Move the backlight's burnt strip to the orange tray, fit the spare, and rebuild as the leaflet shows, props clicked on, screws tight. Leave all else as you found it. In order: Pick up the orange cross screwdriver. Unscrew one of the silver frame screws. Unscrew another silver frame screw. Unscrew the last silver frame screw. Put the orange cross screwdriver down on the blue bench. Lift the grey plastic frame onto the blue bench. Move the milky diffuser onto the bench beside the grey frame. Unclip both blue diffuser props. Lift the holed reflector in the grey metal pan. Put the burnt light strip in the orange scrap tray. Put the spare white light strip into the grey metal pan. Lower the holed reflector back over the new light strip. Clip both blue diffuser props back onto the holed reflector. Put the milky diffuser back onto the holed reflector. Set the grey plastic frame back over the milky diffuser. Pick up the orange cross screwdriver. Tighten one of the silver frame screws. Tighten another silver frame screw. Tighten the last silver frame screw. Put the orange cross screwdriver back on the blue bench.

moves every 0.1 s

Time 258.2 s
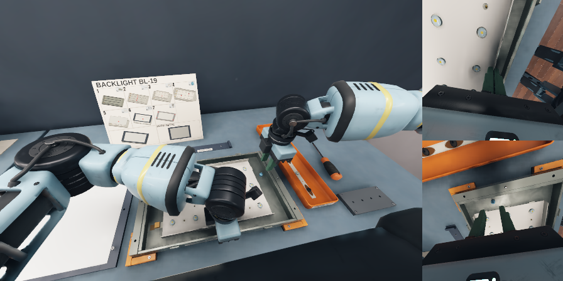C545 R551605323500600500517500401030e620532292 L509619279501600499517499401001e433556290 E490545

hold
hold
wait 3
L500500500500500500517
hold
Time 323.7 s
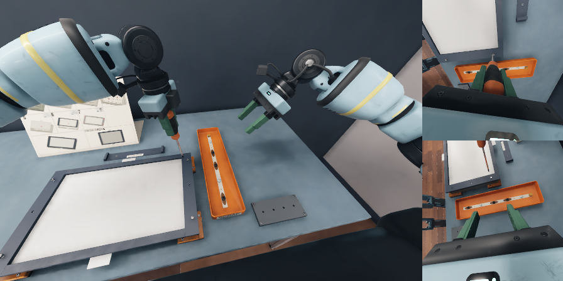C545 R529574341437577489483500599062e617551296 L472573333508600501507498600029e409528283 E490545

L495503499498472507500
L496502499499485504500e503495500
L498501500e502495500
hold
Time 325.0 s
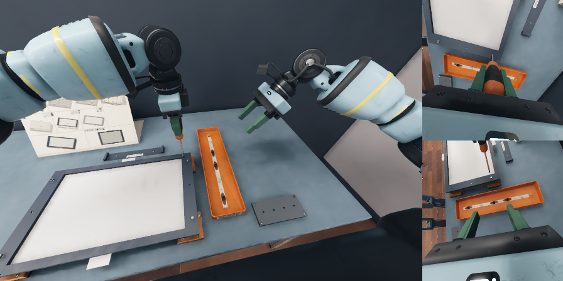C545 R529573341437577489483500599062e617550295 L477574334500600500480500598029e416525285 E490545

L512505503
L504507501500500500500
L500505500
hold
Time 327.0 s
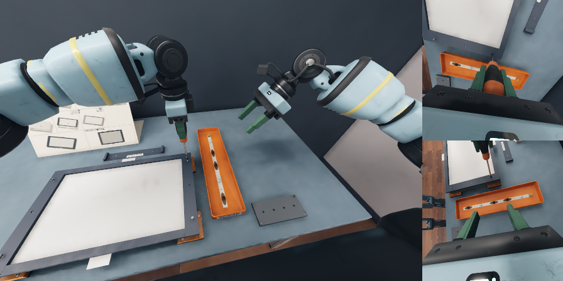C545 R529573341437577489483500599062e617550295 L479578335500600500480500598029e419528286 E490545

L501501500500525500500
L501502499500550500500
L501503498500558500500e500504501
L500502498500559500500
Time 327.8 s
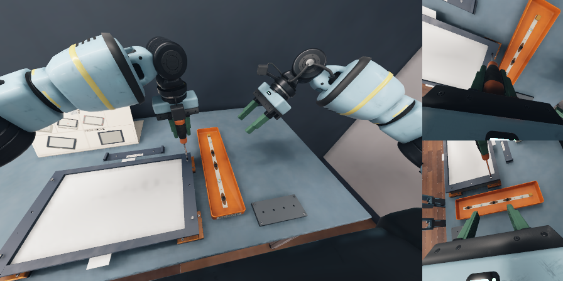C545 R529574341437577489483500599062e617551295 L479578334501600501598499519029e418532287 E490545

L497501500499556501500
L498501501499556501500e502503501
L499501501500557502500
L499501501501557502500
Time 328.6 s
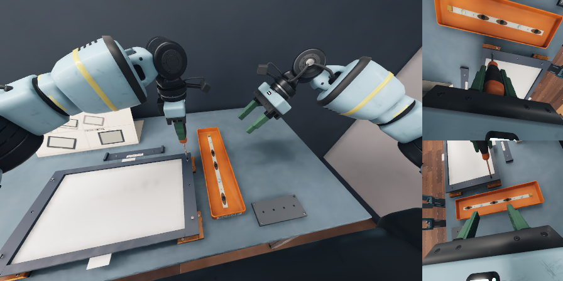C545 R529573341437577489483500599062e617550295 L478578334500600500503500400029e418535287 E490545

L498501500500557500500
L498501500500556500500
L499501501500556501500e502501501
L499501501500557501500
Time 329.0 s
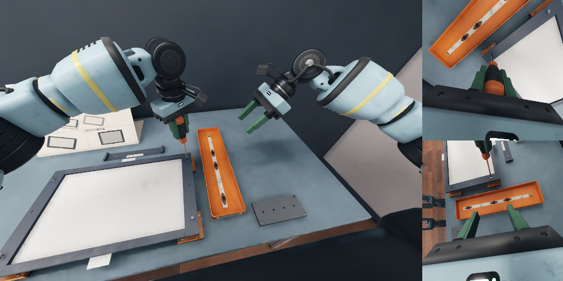C545 R529574341437577489483500599062e617550295 L478578335501600500427501432029e418535287 E490545

L500501501500557501500
L500501500500557501500e501500500
L499499500500548501500
L499495500500526501500
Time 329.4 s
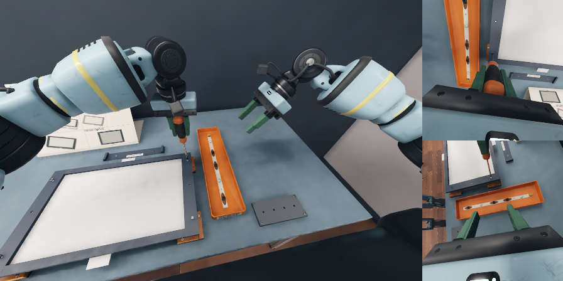C545 R529573341437577489483500599062e617550295 L478578335501600500400501499029e418536287 E490545

L499492500500499501500e502488499
L500493499500470501500e500483497
L501496499500451500500e500488498
L500499499499444500500e499493498
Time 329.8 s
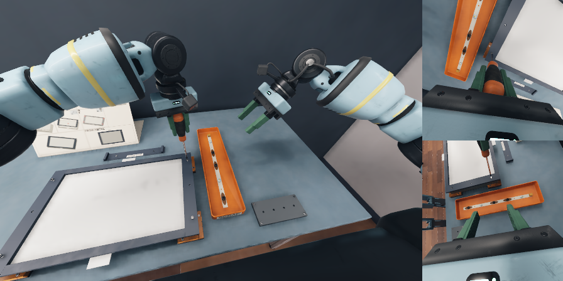C545 R529573341437577489483500599062e617551296 L478576335500600500412500452029e418531287 E490545

L500500500500444500500
L500501500500444500500
L500500499500444500500e499497499
L500500499500443500500
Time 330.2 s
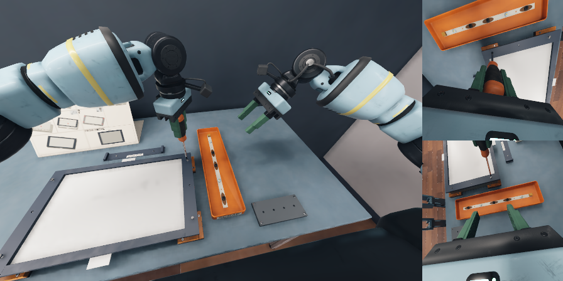C545 R529573341437577489483500599062e617550295 L478576334500600500478500402029e418530286 E490545

L501500499500443500500e500495499
L501500499499443500500
L501500500500444500500e500493498
L501500500500443500500
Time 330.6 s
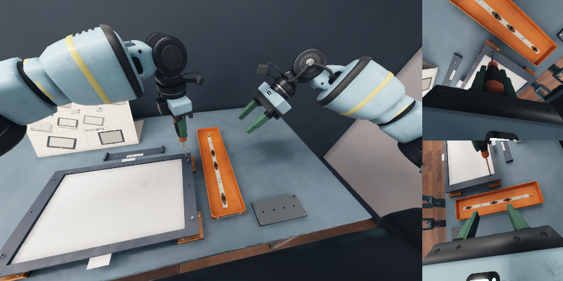C545 R529573341437577489483500599062e617551295 L478576334500600500559500420029e418528286 E490545

L501500499500441500500
L501501500500441500500e501495499
L501500501500441500500
L501500501500441500500e501492498
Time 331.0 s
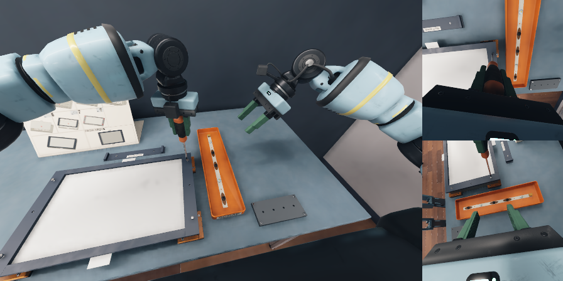C545 R529574341437577489483500599062e617550295 L479577334500600500600500496029e419526286 E490545

L500500500500440500500
L500500500500440500500
L500499501500440499500e500492498
L500501501500441499500
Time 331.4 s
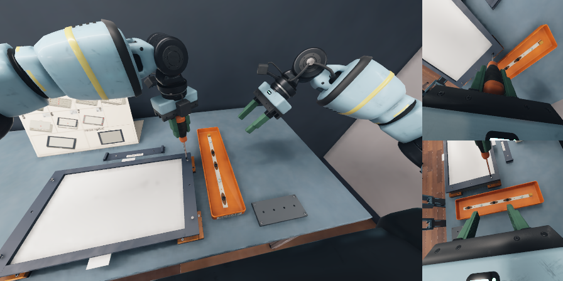C545 R529573341437577489483500599062e617550295 L479577334500600500573500568029e419522285 E490545

L500500501500441500500
L500501500499441500500e503492498
L500500501500442500500
L500502500500460500500
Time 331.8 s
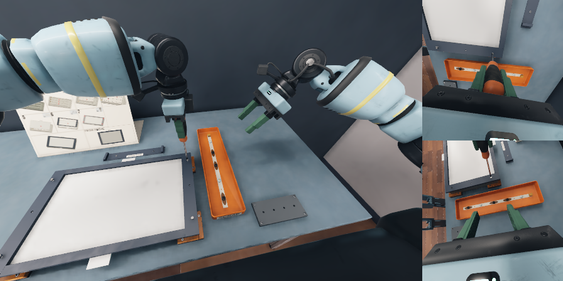C545 R529573341437577489483500599062e617550295 L478577335500600500487500599029e420519284 E490545

L500505500500484500500
L500505500
hold
hold
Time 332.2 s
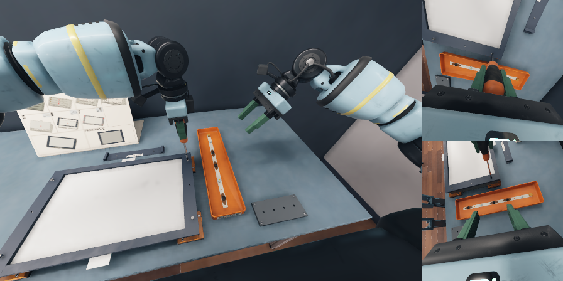C545 R529573341437577489483500599062e617550295 L479578335500600501480500598029e420519284 E490545

L500502500499525500500
L500502500500550500500e500505502
L500502499500559500500
L500502499500560500500
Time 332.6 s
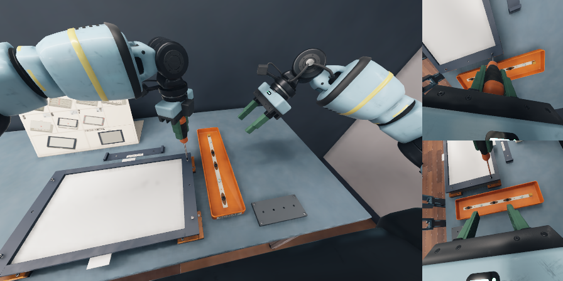C545 R529573341437577489483500599062e617550296 L479578335500600500547499588029e419521285 E490545

L500502499500560501500e499508502
L499502499500560501500
L499502499500560500500
L499502500499560500500e499506501
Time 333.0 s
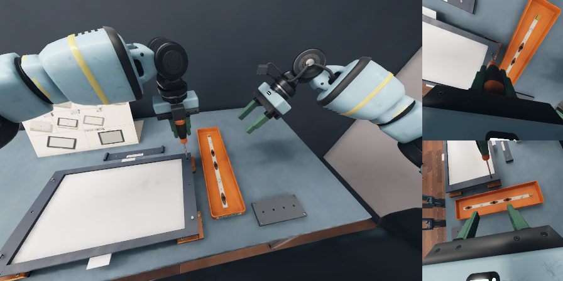C545 R529573341437577489483500599062e617550296 L479578334501600500598499518029e418525286 E490545

L499502500499560501500
L499502500500560501500
L498502499500560500500e498506501
L498502500500560500500
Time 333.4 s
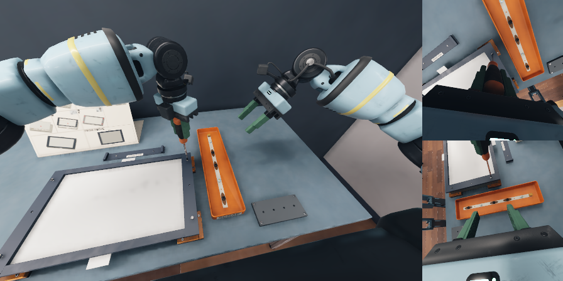C545 R529573341437577489483500599062e617550295 L478578334501600500576499435029e418527286 E490545

L498502500500559501500
L498502500500558501500e500504501
L498502501500558500500
L498502501500558500500
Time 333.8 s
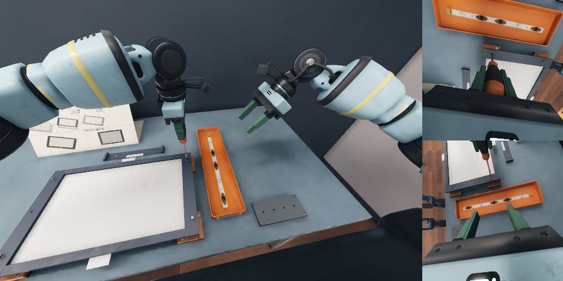C545 R529573341437577489483500599062e617550295 L478578334501600500499500400029e418529286 E490545

L499502501500557501500e501505501
L499502501500557501500
L499502501500557501500e500503500
L499502501500557500500
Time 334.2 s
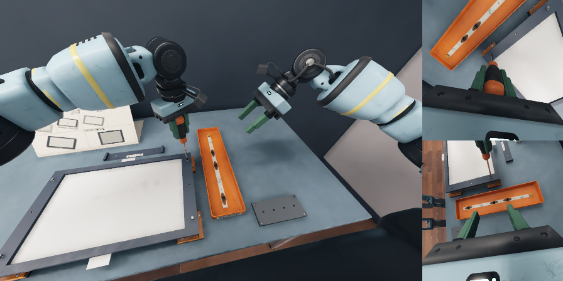C545 R529573341437577489483500599062e617550295 L478578335501600500424500435029e418531287 E490545

L499502501500557500500
L500502501500558501500e501502500
L500499500500545501500
L499495500500522501500
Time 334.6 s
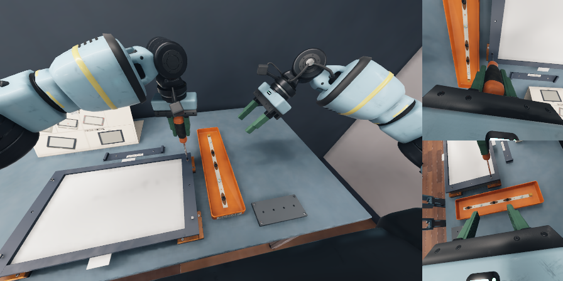C545 R529573341437577489483500599062e617550295 L478578335500600500400500500029e418532287 E490545

L499492500500493500500
L499494500500465500500
L500498499500449500500e501495500
L500499499500444500500
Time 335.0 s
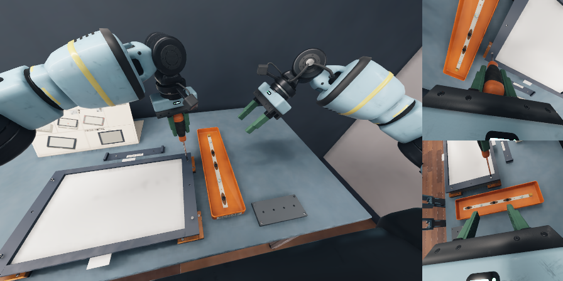C545 R529573341437577489483500599062e617550295 L478576335500600500414500449029e418531287 E490545

L500499499500443500500e500493499
L500500499499443500500
L500500499499444500500
L500501499500444500500e499496499
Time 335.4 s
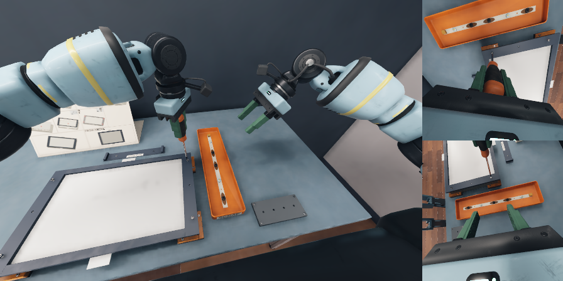C545 R529574341437577489483500599062e617550295 L478576334500600500482500402029e418529286 E490545

L501501500500443500500
L501500500500443500500
L501500499499443500500e501495499
L501500499499442500500
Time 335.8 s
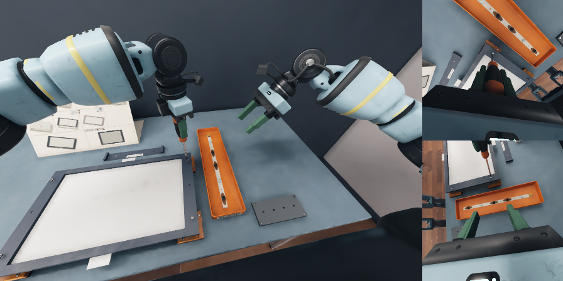C545 R529574341437577489483500599062e617551296 L478577334500600500563500422029e418528286 E490545

L501500500500441500500e501494499
L501501501500441500500
L501500501500441500500e501492498
L501499500500441500500
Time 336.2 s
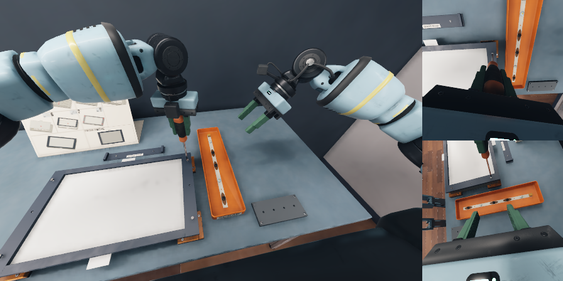C545 R529573341437577489483500599062e617550295 L479577334500600500600500500029e419525285 E490545

L501500500500440500500
L500501501500440500500e502493499
L500500501500440500500
L500500500500441500500e502492499
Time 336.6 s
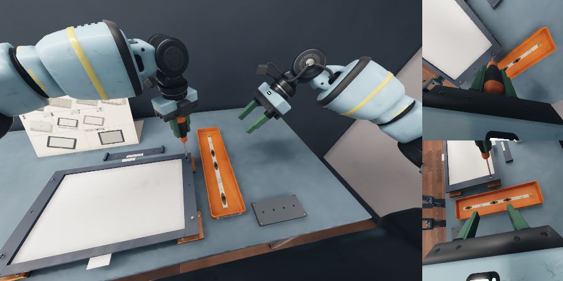C545 R529574341437577489483500599062e617550295 L479577335500600500562500578029e420522285 E490545

L500500501500441500500
Re501499500 L500500501500441499500e502490498
L499502500500445500500
L499503500500465500500
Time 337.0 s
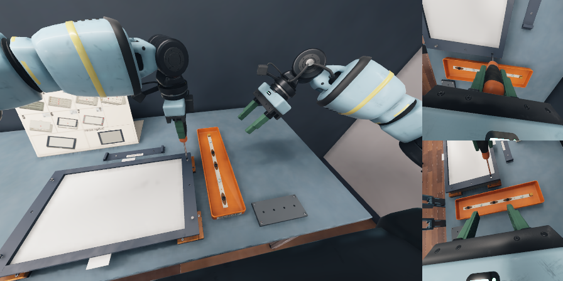C545 R529573341437577489483500599062e617550295 L479577335500600500485500599029e421518284 E490545

L500504500
L500505500500498500500
hold
hold
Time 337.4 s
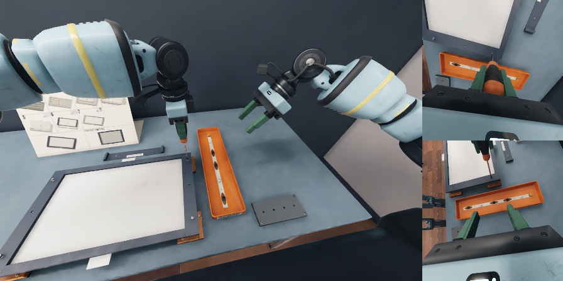C545 R529573341437577489483500599062e617550295 L479578335500600500480500598029e420518284 E490545

L500502500500525500500
L500502500500550500500e499506502
L500502500500559500500
L500502499500561500500
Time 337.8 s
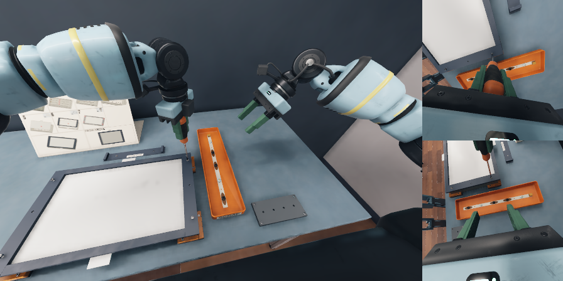C545 R529574341437577489483500599062e617550296 L479579335500600500547500588029e420521285 E490545

L500502499500561500500e498508502
L499502499500560500500
L499502499500560501500
L499502499500560501500e499508502
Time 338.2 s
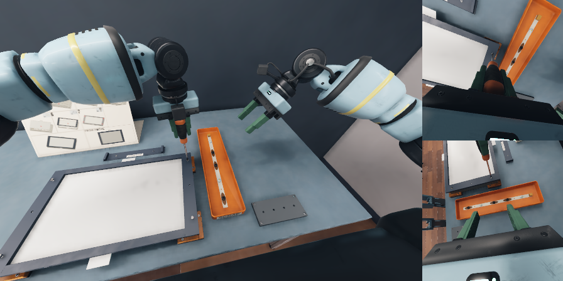C545 R529573341437577489483500599062e617550295 L479578334500600500598500518029e419524285 E490545

L499502500500561501500
L499502500500561500500e499505501
L498502500500560500500
L498502500500560500500
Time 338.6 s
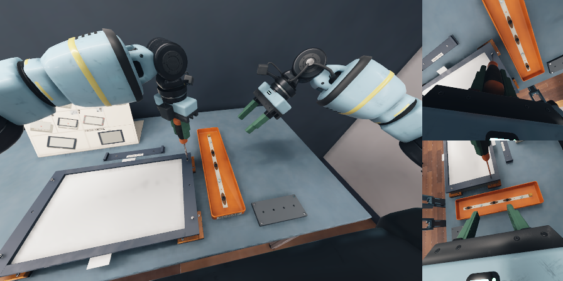C545 R529573341437577489483500599062e617550295 L478579334501600500576499434029e418527286 E490545

L499502500500559501500e500505501
L499502500500558501500
L499502501500557501500
L498502501500556500500e499506501
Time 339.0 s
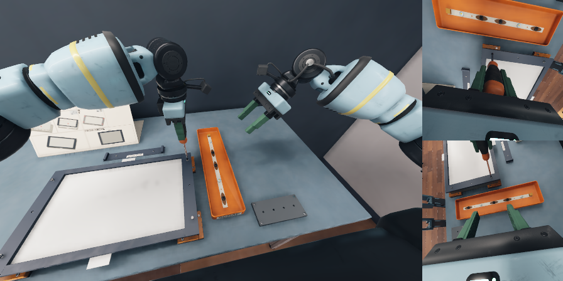C545 R529573341437577489483500599062e617550295 L478579334500600500499500400029e418529286 E490545

L498502501500556500500
L499502501500557500500
L499502501500557501500e502502501
L499502501501557501500
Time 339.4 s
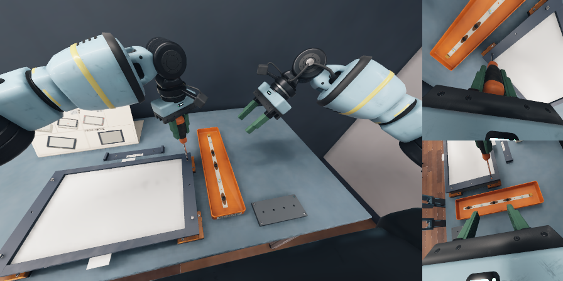C545 R529573341437577489483500599062e617550295 L478579335501600500424500435029e418531287 E490545

L499502501501557501500
L500502501500557501500e502503501
L500499501500544501500
L499494500500521500500
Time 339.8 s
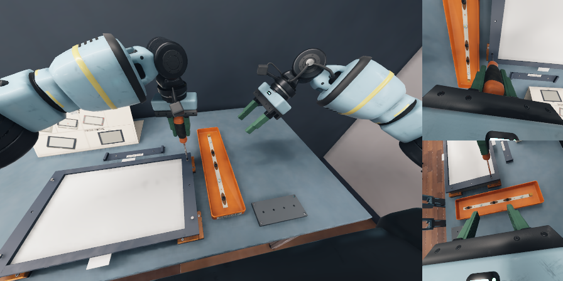C545 R529573341437577489483500599062e617550295 L478578335500600500400500500029e418532287 E490545

L499492500500493500500
L499494499500465500500
L500498499500449500500e500493499
L500499500500444500500
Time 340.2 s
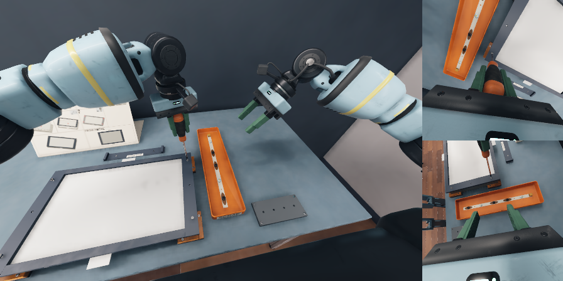C545 R529573341437577489483500599062e617550295 L478576335500600500414500448029e418530287 E490545

L500500500500443501500
L500501499499443500500
L501500499499444500500e501494499
L501500499500444500500
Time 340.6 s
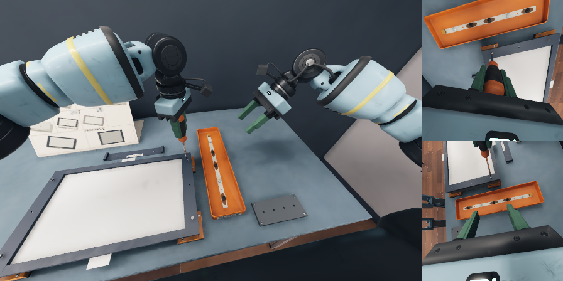C545 R529573341437577489483500599062e617550295 L478576334500600500482500402029e418529286 E490545

L501500499500444500500
L500500499500443500500e500495499
L500500500499443500500
L501500500500442500500e501494499
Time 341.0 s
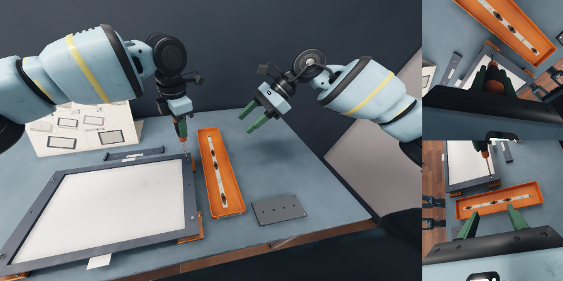C545 R529573341437577489483500599062e617550295 L478577334500600500554500416029e418527286 E490545

L501501500500441500500
L501500500500441500500e502493499
Re499502500 L501500500500440500500
L501500500500440500500
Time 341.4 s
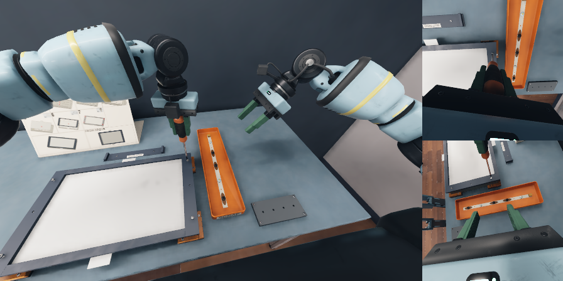C545 R529573341437576489483500599062e617550296 L478577335500600500599500489029e419524286 E490545

L501502500499441500500e502494499
L500499501500441500500
L500500501500441500500
L500500501500441500500e502492498
